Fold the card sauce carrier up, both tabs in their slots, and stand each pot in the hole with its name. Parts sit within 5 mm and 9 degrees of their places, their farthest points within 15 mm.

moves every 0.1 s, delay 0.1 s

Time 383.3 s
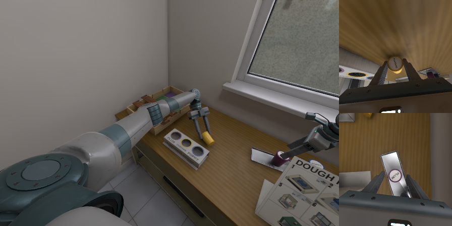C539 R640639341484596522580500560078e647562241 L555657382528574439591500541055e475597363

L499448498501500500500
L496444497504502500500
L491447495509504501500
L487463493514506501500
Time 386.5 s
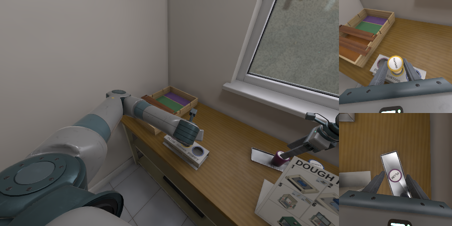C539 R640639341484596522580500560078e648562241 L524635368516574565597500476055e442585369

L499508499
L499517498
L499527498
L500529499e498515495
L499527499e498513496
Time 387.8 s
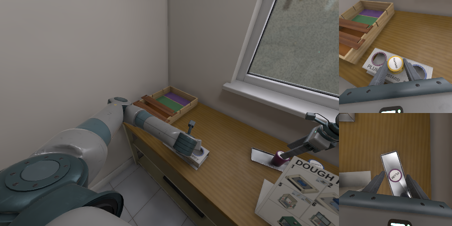C539 R640639341484596522580500560078e648562242 L524650368515574565597501476055e441593367

hold
hold
L499499499
L499499499
L499499499500500500518
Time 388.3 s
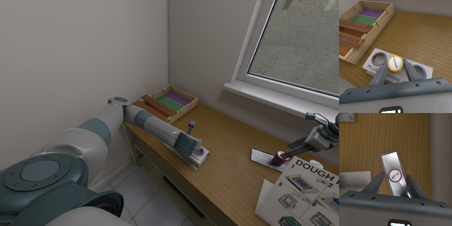C539 R640639341484596522580500560078e647562241 L524650368515574565597501476055e441593367

hold
hold
hold
R499501499 L500497499
R499507500 L499488498500500499500
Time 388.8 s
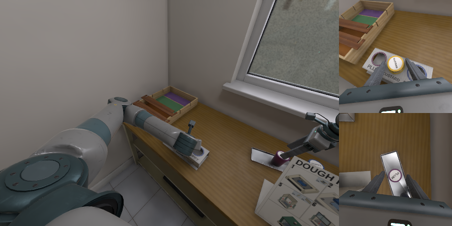C539 R640639341484596522580500560078e648562241 L524650368515574565597501476073e441593367

R499515500 L499475497
R499522500 L498458495e503480507
R499525499 L496447497499500500500e502471509
R499522499 L488443504496498500500e490463509
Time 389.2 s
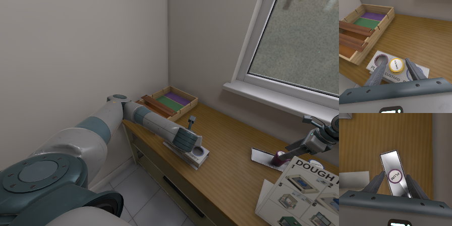C539 R640646341484596522580500560078e647566242 L523638367516574565597500476073e442587369

R499516499 L478448515492497501500
R499509499 L467462529488495501500
R499504499500500500471 L459476538485494501500
L454486544483492501500
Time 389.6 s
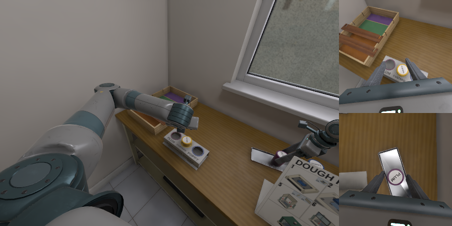C539 R640651341483596522580500560068e646568243 L514624375512582556598499481073e428575369

L453488546482492501500
L454489546482492501500e454478486
L454489545482493501500
R500498499500500500493 L455489545483493501500
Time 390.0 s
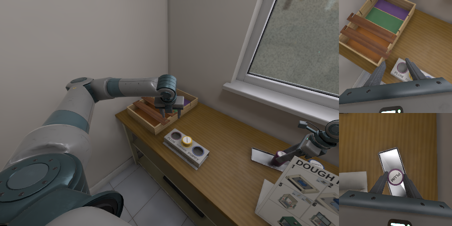C539 R640651341483596522580500560055e647568243 L500621389507592540599497490073e413569365

R500498499500500500504 L454488545483493501500
L455488545483493502500
L455488544483493502500
L458489541484493502500
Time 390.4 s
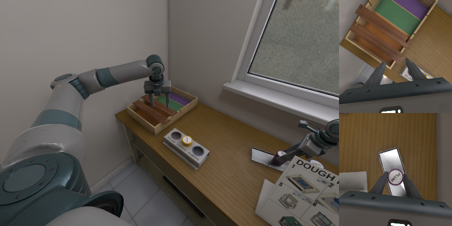C539 R640650341483596522580500560054e647568243 L483616407502599517600498500073e404563362

R500499499 L462490537486493501500
L470491528489495501500
L479493519492496501500
L489496509
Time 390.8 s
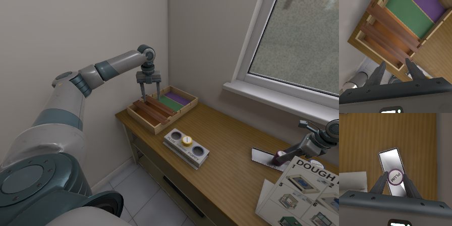C539 R640650341483596522580500560054e647568242 L471613418501600501600499507073e407562363

hold
hold
hold
hold
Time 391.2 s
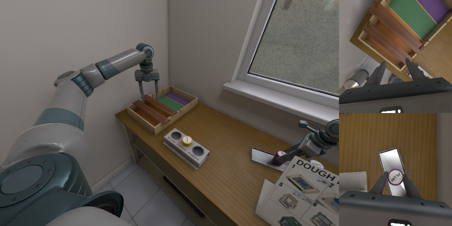C539 R640650341483596522580500560054e647568243 L470613420501600500600500508073e407562363

hold
L501498499
hold
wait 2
R500488499
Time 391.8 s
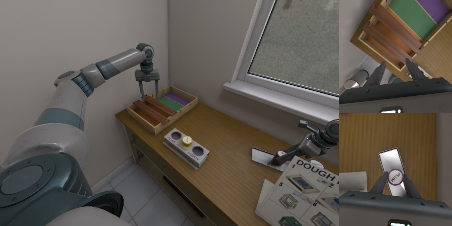C539 R640650341483596522580500560054e647568243 L470613420500600500600500508073e408562364

R499476499
R494459501
R485452502
R468456508
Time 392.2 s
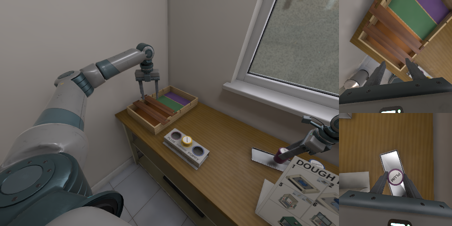C539 R638640342484596522580500560054e647562242 L470613420500600500600500508073e407562364

R453469512
R441483516500500500500e488488524
R437490518e485490527
R436494517
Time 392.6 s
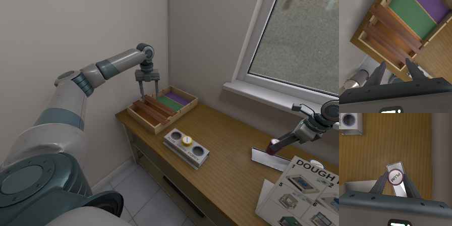C539 R621632347484596522580500560054e644557248 L470613420500600500600500508073e408562363

R436495517
R436495517
R436495517
R436495517
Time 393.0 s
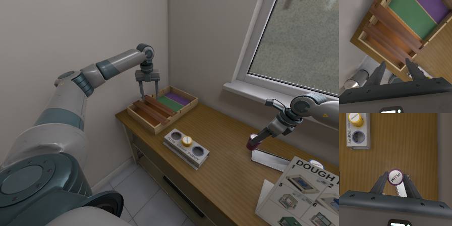C539 R598631354484596522580500560054e638555259 L470613420500600500600500508073e408562363

R436495517
R436494517
R436494517501500501500e466496537
R436494517e464496536
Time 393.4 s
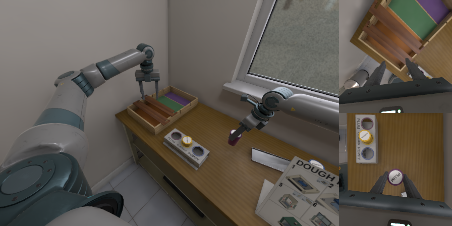C539 R576629360484596522580500560054e628554271 L470613420500600500600500508073e408562363

R437495518e460496537
R437494518
R436494517
R436494517
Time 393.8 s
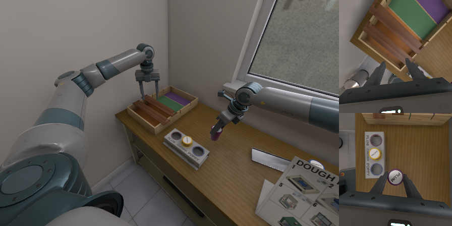C539 R557628366483596522580500560054e618552280 L471613420500600500600500508073e408562363

R436494517
R437495517
R436495517
R436495517
